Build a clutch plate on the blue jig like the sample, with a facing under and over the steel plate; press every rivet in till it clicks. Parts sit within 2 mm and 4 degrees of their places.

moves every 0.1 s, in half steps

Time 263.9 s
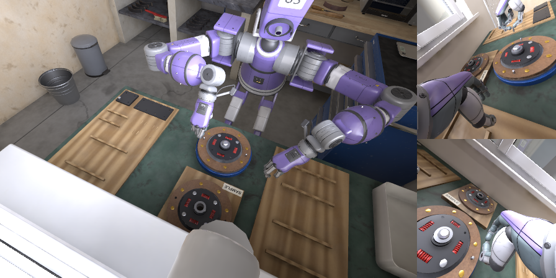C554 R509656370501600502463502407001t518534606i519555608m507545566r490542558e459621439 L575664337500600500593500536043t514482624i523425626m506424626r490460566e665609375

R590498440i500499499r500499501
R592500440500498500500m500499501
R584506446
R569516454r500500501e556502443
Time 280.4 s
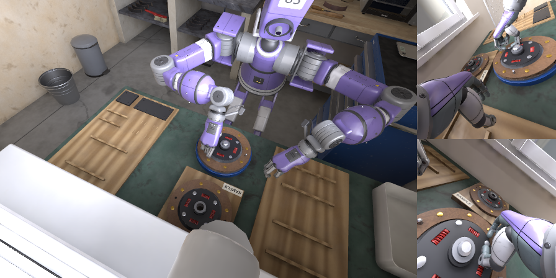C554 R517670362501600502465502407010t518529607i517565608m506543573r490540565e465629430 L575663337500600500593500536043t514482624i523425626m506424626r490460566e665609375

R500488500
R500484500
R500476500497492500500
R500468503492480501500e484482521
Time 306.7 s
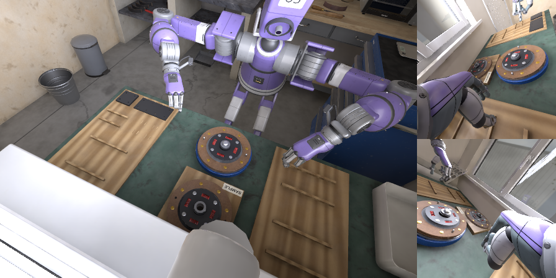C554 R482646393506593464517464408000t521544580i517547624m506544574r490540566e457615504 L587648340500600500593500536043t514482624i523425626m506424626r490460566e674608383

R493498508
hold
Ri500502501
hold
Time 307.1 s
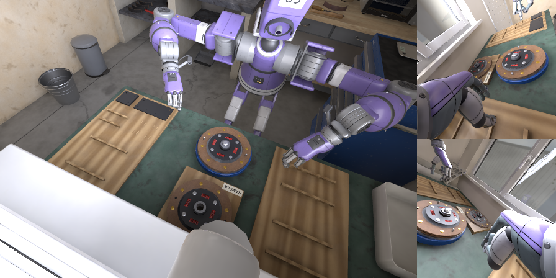C554 R482646394506593465517464408000t521544580i518546624m506544574r490540566e457614505 L587648340500600500593500536043t514482624i523425626m506424626r490460566e674608383

Rt500501507i499510503m500500504r500500501
Rt498493528i499528505m499502521r500499513
Rt496469542i501542503m498522542r499509538
Rt495446532i504546497m498555543r497545552
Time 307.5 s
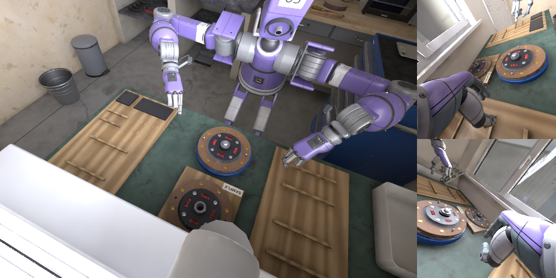C554 R482646394506593465517464408027t518527618i517582629m505555610r489543596e457614505 L587648340500600500593500536043t514482624i523425626m506424626r490460566e674608383

Rt497457515i504532495m499552526r498561538
Rt499474500m500535508r499549514
Rt499490498m500517500r500526500
Rr500512499
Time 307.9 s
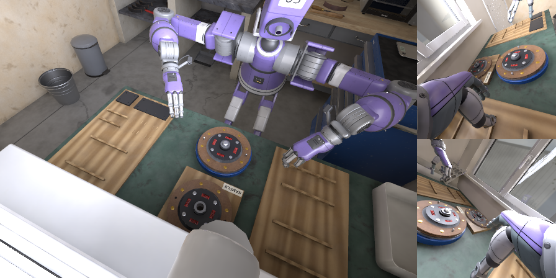C554 R482646394506593465517464408096t515489623i521606624m504604626r487603622e457614505 L587648340500600500593500536043t514482624i523425626m506424626r490460566e674608383

Rm500504499r500506499
hold
hold
hold
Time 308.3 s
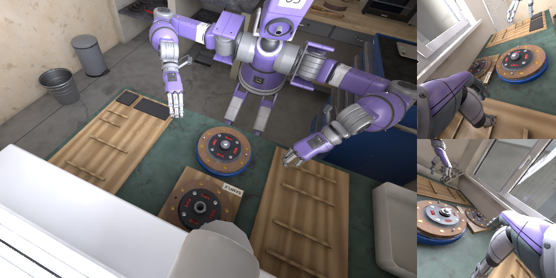C554 R482646394506593465517464408096t515488623i521606624m504606625r487607622e457614505 L587648340500600500593500536043t514482624i523425626m506424626r490460566e674608383

hold
hold
hold
hold
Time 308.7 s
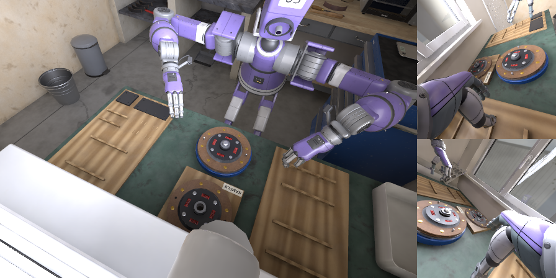C554 R482646394506593465517464408096t515488623i521606624m504606625r487607622e457614505 L587648340500600500593500536043t514482624i523425626m506424626r490460566e674608383

done
